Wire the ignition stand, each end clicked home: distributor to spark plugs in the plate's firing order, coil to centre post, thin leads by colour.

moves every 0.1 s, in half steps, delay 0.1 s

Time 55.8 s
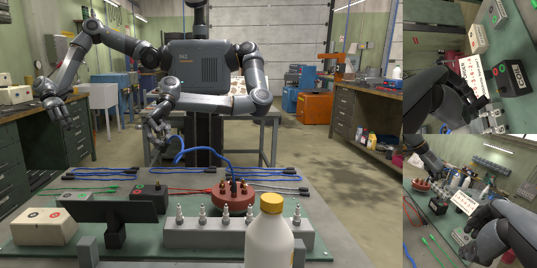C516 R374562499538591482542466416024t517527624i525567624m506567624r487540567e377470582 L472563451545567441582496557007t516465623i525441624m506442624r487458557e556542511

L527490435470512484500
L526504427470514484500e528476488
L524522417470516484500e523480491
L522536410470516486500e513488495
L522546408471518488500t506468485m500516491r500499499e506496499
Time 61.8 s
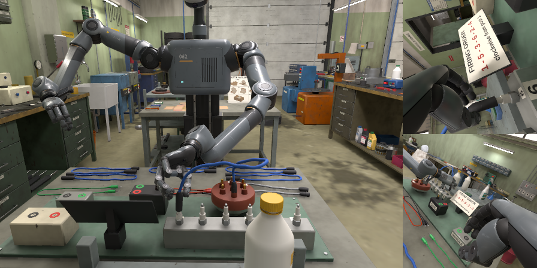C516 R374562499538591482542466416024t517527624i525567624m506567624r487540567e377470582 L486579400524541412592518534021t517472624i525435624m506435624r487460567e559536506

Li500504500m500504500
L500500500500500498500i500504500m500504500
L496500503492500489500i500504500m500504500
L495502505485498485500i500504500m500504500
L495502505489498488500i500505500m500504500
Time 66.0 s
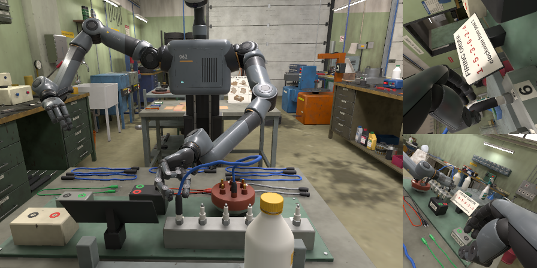C516 R374562498538591483542466416024t517527624i525567624m506567624r487540567e377470582 L485581404527535410593514533023t517472624i525433625m506432624r487460566e559538508

L481460565i500502500m500502500e535494503
L484464561
L491478537
hold
L500500500
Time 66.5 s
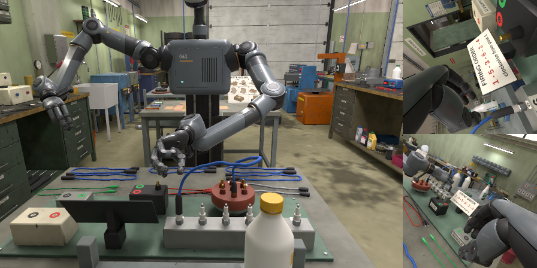C516 R374562499538591482542466416024t517527624i525567624m506567624r487540567e377470582 L481572417527535410593514533023t517473624i525434625m506434625r487460567e567537508

R502500498 L500500500
L501498504t500498500i500502500m500502500
L498490521500494502500t500496499m500502499r500500499
L496486540501488504500t500498500m500501500r500501500
L497494554502478508500r500500501
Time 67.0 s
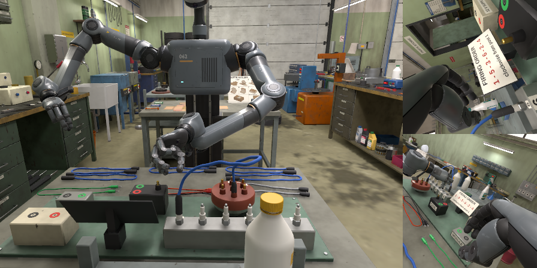C516 R374562499538591482542466416024t517527624i525567624m506567624r487540567e377470582 L481571420529535411592515536019t517471623i525435625m506435624r487460566e567537509

L501508561502468510500r500500501
L504524569504464511500e474540524
L509536574504466511500e475542528
R500500500 L518548578504466511500e477546537
L523552583507466513500e480548543
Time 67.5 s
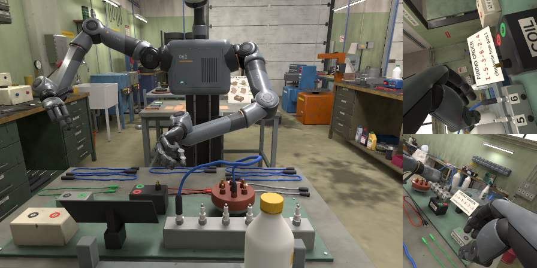C516 R374562499538591482542466416024t517527624i525567624m506567624r487540567e377470582 L483577439549542423577521561019t517471624i525436625m506435625r487460567e563546514

L528550586509466512500e487546546
L534546585509466514500e493544546
L540540586510468516500e504540550
L547534586512470516500e515536552
L552526585514472518500
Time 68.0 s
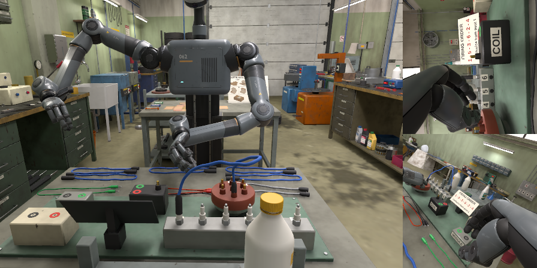C516 R374562499538591482542466416024t517527624i525567624m506567624r487540567e377470582 L493589462562555445552524582019t517471624i525436625m506435625r487460567e562558527

L556522582517472521500
L560516581517474523500
L561510579517476523500
L565508576516478525500e556510564
L564504572516480527500e563502565
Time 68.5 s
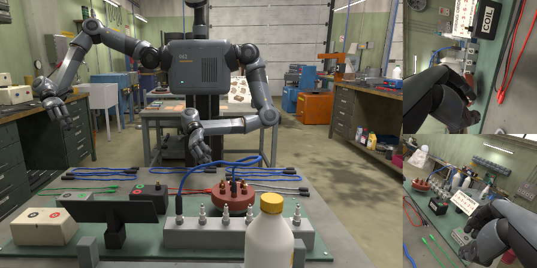C516 R374562499538591482542466416024t517527624i525567624m506567624r487540567e377470582 L508594485559575469527518595019t517471624i525436625m506435625r487460567e571565543

L561504567516482527500e561498567
L558504561516484529500
L550506553514484530500
L542508544512486530500
L536510537510486531500
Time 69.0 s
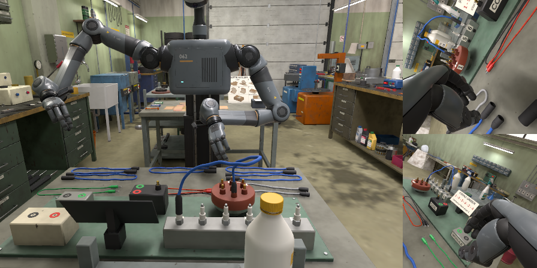C516 R374562499538591482542466416024t517527624i525567624m506567624r487540567e377470582 L522596503538592488508510599019t517471624i525436625m506435625r487460567e588564562

L533512532511486532500
L528514527509488533500
L523516522509490533500e549460547
L520516516507490533500e544458542
L515518513505488534500e537460541
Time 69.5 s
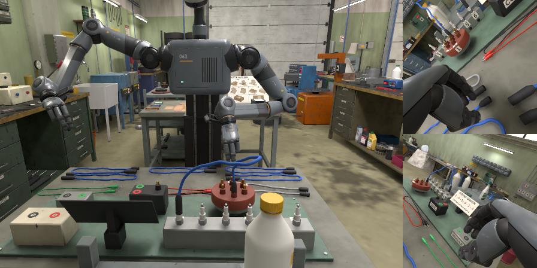C516 R374562499538591482542466416024t517527624i525567624m506567624r487540567e377470582 L529600511509600500495501600019t517471624i525436625m506435625r487460567e602556578

L510520510503492526500e523470534
L507520505501494516500e513482522
L502512502
hold
L500502500
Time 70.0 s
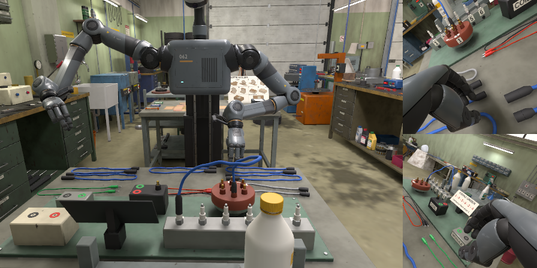C516 R374562499538591482542466416024t517527624i525567624m506567624r487540567e377470582 L530604513492600502489497599019t517471624i525436625m506435625r487460567e607549585

hold
L501502496500502500500
L502516469500510500500
L501530445500514500500
L499532455500510502500
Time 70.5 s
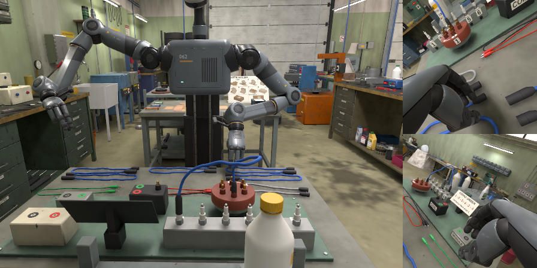C516 R374562499538591482542466416024t517527624i525567624m506567624r487540567e377470582 L531607509493600502494497600019t517471624i525436625m506435625r487460567e607549583

L499526486
L499518513498502500500
L499510525
L500504518
L501506506
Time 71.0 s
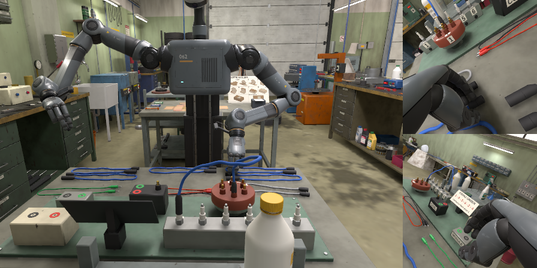C516 R374562499538591482542466416024t517527624i525567624m506567624r487540567e377470582 L530612507492600502498498600019t517471624i525435625m506435625r487460567e607550581

L501512496
L500514492m500501500
L500512498
hold
Li500502500
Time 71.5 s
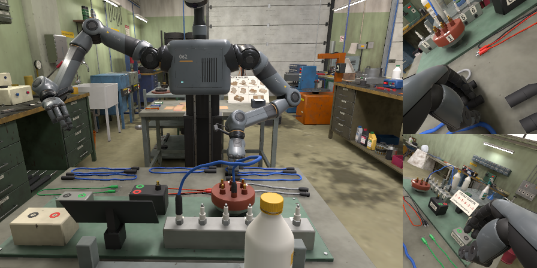C516 R374562499538591482542466416024t517527624i525567624m506567624r487540567e377470582 L530613506492600501498498600020t517471624i525434625m506435624r487460567e606551581

hold
L500506502t500497500i500501500
L500506500t500495500
L499504496m500499500
L499504496t500495500
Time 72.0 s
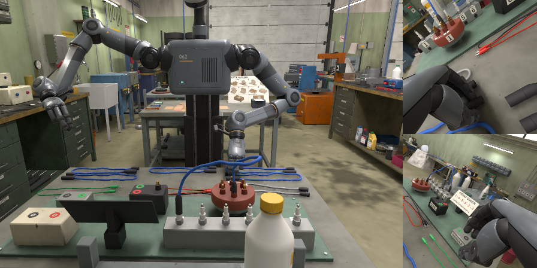C516 R374562499538591482542466416024t517527624i525567624m506567624r487540567e377470582 L530614506492600502498498600016t517468624i525435625m506436624r487460567e606551581

Lt500495500
L500504498
Lt500495500
L502506498t500494500
Lt500497499i500501500
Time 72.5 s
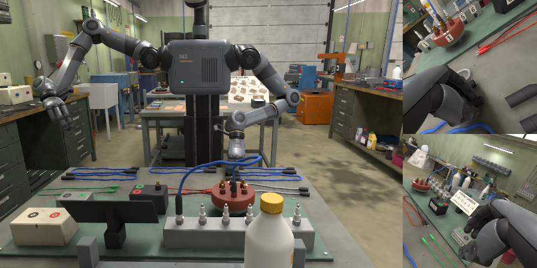C516 R374562499538591482542466416024t517527624i525567624m506567624r487540567e377470582 L530614506492600502498498600012t517464624i525435625m506436624r487460567e606551581

Lt501486495i499507498m500504499r500500498
L502504498t503474488i499514496m500511496r500500497
L502494498t505465481i498520493m500516493e505496493
L502480500r500500497e507492492
L500458500t505470485i499518494m500514494r500500497e509490494
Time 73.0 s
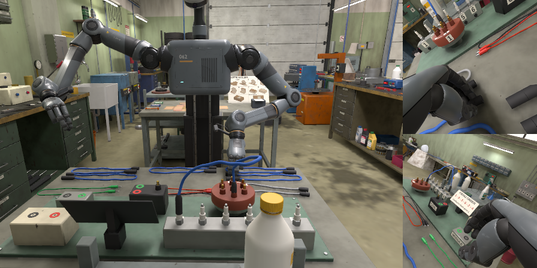C516 R374562499538591482542466416024t517527624i525567624m506567624r487540567e377470582 L530613505492600502498498600007t516459623i525436625m506437624r487460565e607551580

L500446500t504478490i499514496m500511496r500500497e509488494
L500462500r500500497
L500486500t504477490r500500497
L500498500
Lr500499497
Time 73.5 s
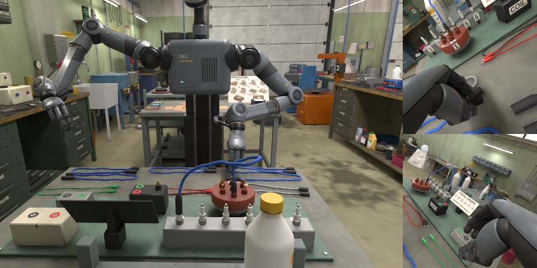C516 R374562499538591482542466416024t517527624i525567624m506567624r487540567e377470582 L530605505492600502498498600007t516459623i525435625m506436624r487460560e608548579

L502496498
L507480486497504496500
L516464468494510493500
L531468442490518490500r500499499
L541478422485524489500
